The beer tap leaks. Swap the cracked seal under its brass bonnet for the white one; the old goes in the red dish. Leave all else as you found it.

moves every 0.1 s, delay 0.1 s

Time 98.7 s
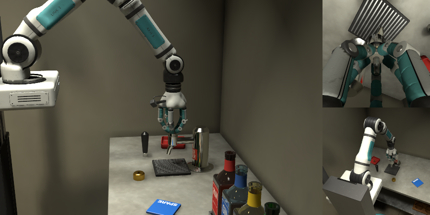C515 R515614599500600500522500598018t500484647i516495646m510515647r489514646l483495646e448475590

hold
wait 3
Rt500509495i488503493m490490492r508489493l511507493
R499500499500501500500t500504498i495501497m496496497r503495497l505503497
Rt500499500i501500500m500501500r499500500l500499500
hold
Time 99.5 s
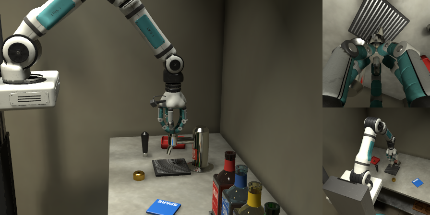C515 R515614599500600500523500597019t500484647i516495646m511515647r489515646l483495646e447475590

Rt500499500m500501500r499500500l499500500
R499498499t500499500i500499500r500501500
R499489499t500498500i502499500m501501500r499502500l498500500
R500479499t500494499i506497499m504505499r497505499l494499499
R499469499500497500500t500491500i509497500m505507500r495507500l491497500
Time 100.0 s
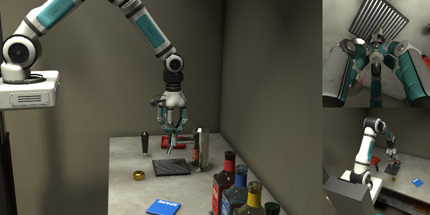C515 R515612599500600500523500597024t500481647i518495647m512517647r488517647l481494647e446474590

R496464498500492500500t500489500i511496500m506508500r494509500l489496500
R487469491500486500500t500489500i511496500m507509500r493509500l489496500
R477480483500482500500t500491500i509497500r495507500l492497500
R467496475500480500500t500495500r497504500
R459511470500479500500r499501500
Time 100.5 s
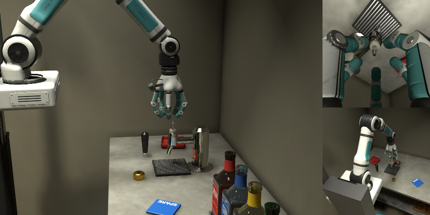C515 R510597595500600500504500600052t500466646i532490646m520527646r480528646l467489646e435464587

R459525470500479500500
R463535473500480501500
R469543477500480501500
R474548482500479500500
R481550487499480500500
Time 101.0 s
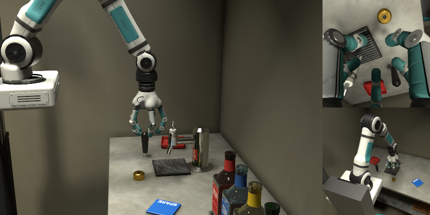C515 R490612581500600500465500594056t500464647i534489646m521529646r479529646l465488646e435464581

R487549490499482500500
R492543494500487499500
R496535497500493499500
R498524499
R498516500
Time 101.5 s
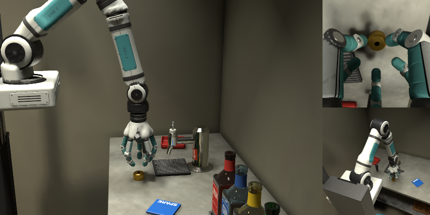C515 R483637576500600500440500580056t500464647i534489646m521529646r479529646l465488646e451478578

R499508500
hold
hold
hold
R500509500
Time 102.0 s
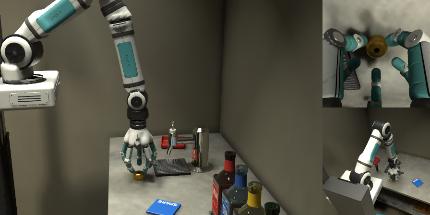C515 R483642576500600500440500580056t500464647i534489646m521529646r479529646l465488646e454481578

R500519500
R500520500
R500515500
R499508500
hold
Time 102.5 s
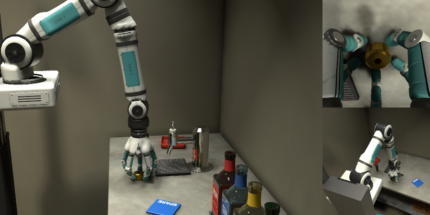C515 R484650577500600500440500580056t500464647i534489646m521529646r479529646l465488646e458488578

hold
R498499499t500502500i499501500m499499500r501499500l501501500
R497499498500501500500t500505500i496502500m497496500r503497500l504502500
Rt500505500r503497500
Rt500505500i495501500m497496500r503497500l504501500
Rt500505500i495501500m497496500r502496500l504501500
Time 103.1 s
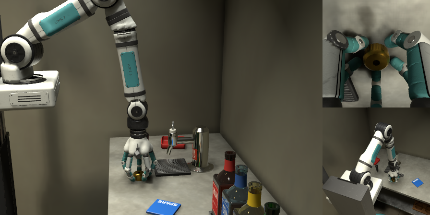C515 R483650576500600500440500580049t500468647i532490646m519526647r481527646l468490646e459489578

Rt500505500i495501500m497496500r502496500l504501500
Rt500505500i495501500m497496500r502496500l504501500
Rt500501500i495502500m500499500r503496500l504501500
Ri495502500r500501500l504501500
Rt500506498i494502498m495494497r504495498l505502498
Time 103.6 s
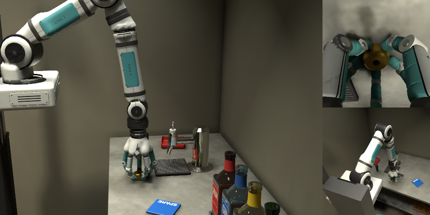C515 R483650576500600500440500580040t500473647i525492647m517523647r483523647l473491647e459489578

R499500500500501500500t500516492i481506489m486482489r513483489l518506490
R499498500t500524487i470510480m480473480r520473480l530510481
R499489500t500526484i467511476m478470476r522470476l533510477
R500478500501499500500t500525485
R502464501501496500500i469510478m478472477l533509478
R504452502500492500500r522471477
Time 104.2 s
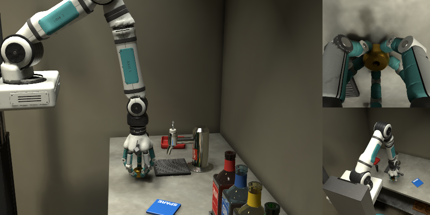C515 R483646577500600500441500580035t500476646i522493646m516521646r484522646l475493645e456485578

R508445506500486500500
R512443509500482500500
R517445512500480500500
R521447515500479501500
R526450518500479501500
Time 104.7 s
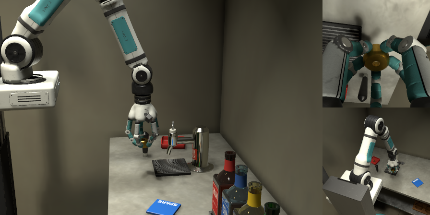C515 R489617581501600500421500561035t500476646i523493646m516521646r484522646l475492645e438466581

R530455521500480500500
R533462523500480500500
R534470525500479500500
R532485523501480500500
R527501519501482500500
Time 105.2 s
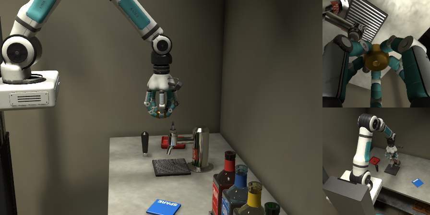C515 R506594593500600499403500525035t500476646i523493646m516521646r484522646l475492645e432462586

R517516512500487500500
R509525506500493499500
R503523502m477473477
R500516500
R499507499
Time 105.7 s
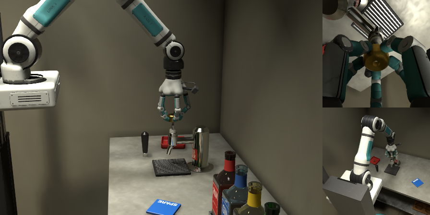C515 R515603599500600500400500505035t500476646i522493646m515521646r484522646l475492645e442470589

hold
hold
hold
R499499498
R500500497
R500502497
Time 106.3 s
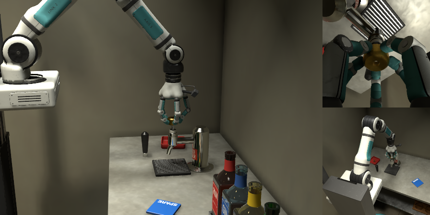C515 R515605599500600500400500505035t500476646i522493646m515521646r483522646l475492645e443470589

R499504499
R499504500
R499504499m477473477r523472476l533509478
R499504499
R499504499
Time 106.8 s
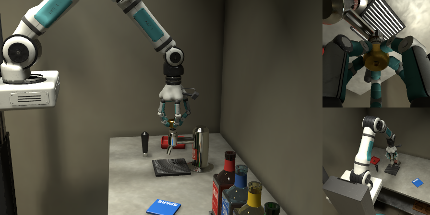C515 R515607599500600500400500505035t500476646i522493646m515521646r483522646l475492645e444472589

R499504499
R499504499
R500504499
R500504499
R499504499
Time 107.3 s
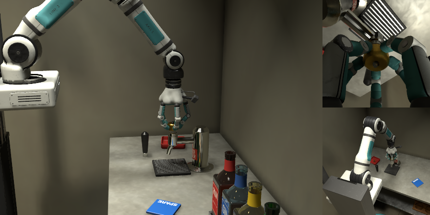C515 R516610598500600500400500505035t500476646i522493646m515521646r483522646l475492645e446473589

R499504499
R499504499
R499504499
R499504499
R499504499
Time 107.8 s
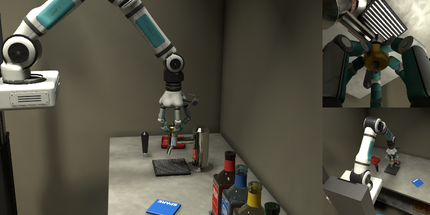C515 R516613598500600500400500505035t500476646i522493645m515521646r483522646l475492645e447475590

R499503499i468510478m479471477r522471477l533510478
R499505499
hold
R499499499
hold
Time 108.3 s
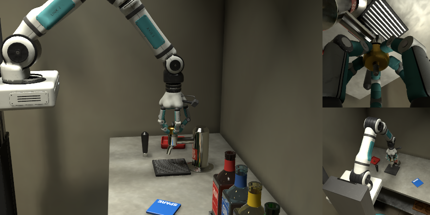C515 R516614599500600500400500505035t500476646i522493645m515521646r483522646l475492645e448475590

hold
hold
hold
hold
R499500499500506500500
R499500499500514500500
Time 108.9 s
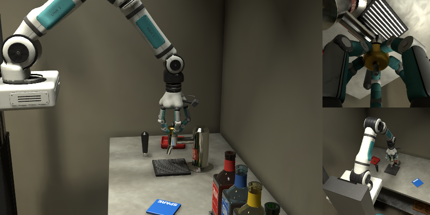C515 R516614599500600500400500506035t500476646i522493645m515521646r483522646l475493645e448475590

R498501499500529500500
R498501499500544500500
R498501499500551500500
R498501499500552500500
R498501500500552500500
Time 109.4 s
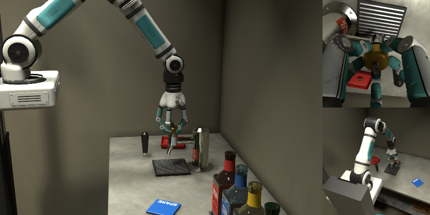C515 R515614599500600500429500570035t500476646i522492645m516521646r484522646l475493645e448475590

R498501500500552500500
R499501500500552500500i468511477m477473476l533508478
R499501500500552500500
R499501500500552500500
R499501500500552500500
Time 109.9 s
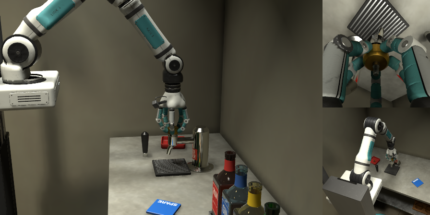C515 R515614599500600500519500598035t500476646i522493645m515521646r483522646l475492645e447475590

R499501500500552500500
R500501500501552500500
R500501500501553500500
R500501499500553500500
R500501499500552500500
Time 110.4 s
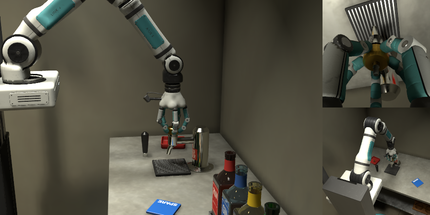C515 R515614599500600500593500538035t500476646i522493645m515521646r483521646l475492645e447475590

R500501499501552500500
R500501499501552500500
R500501499500552500500
R500501499500552500500
R500501498500552500500
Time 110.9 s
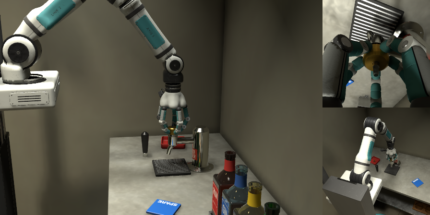C515 R515614600500600500583500444035t500476646i522493645m515521646r483521646l475492645e448475590

R500501498501552500500
R499501498501552500500
R499501498500552500500
R499501498500552500500
R499501498500552500500
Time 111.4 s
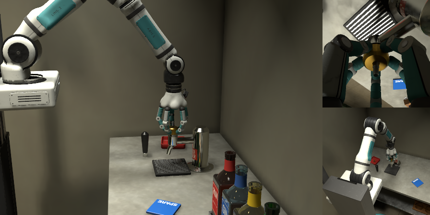C515 R516614599500600500499500400035t500476646i522493645m515521646r483521646l475492645e448476590

R499501498500553500500
R499501498500552500500m477473477
R498501498500552500500
R498501498500552500500
R498501499500539500500
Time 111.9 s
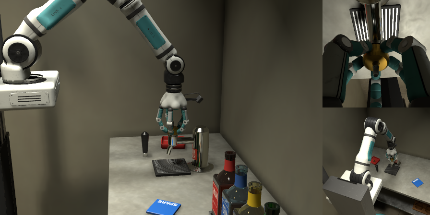C515 R516614599500600500416500446035t500476646i522493645m515521646r483521646l475492645e448476590

R498501499500517500500
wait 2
Rt500518490i477508486m483480486r516479486l525507486
R498500500t500506498i493503497m495494497r505493497l508502497
R498499500500499500500t500499500i500500501m500500501r500500501l500500501
R497499500500497500500i500500499m500500499r500501500l499500500
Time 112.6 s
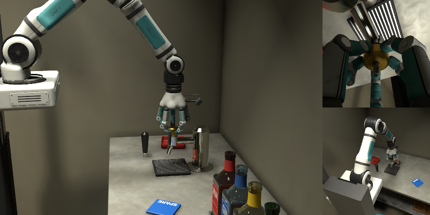C515 R516614599500600500405500469037t500475646i523493646m516522646r483522646l474492646e448475590

R497500500500495500500t500500499i500500499m500500499r500500499
R498500500500490500500t500500499i500500499m500500499r500501499l500500499
R498499500500473500500t500498499i502499499m501502499r498503499l497499499
R499499499500456500500t500495500i506498500m503505500r497505500l494498500
R499499499500449500500t500494500i506497500
